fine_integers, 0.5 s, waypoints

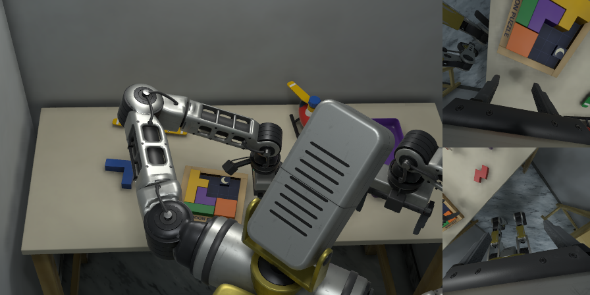R 313 -137 300, 0 0 -100, 0 -100 0, 110. L 389 163 83, 0 0 -100, 88 47 0, 68. Base. Camera -561 -125 1448, 59 25 -77, 44 -90 5
31325,-13741,29973,31403,-14,28,11000,38880,16281,8327,-16216,-26856,-20,6810,0,0,0

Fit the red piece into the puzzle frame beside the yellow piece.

31287,-13751,29896,31414,-13,16,11000,49660,-816,6599,-9195,-30046,-1,6810,-12,-2,1
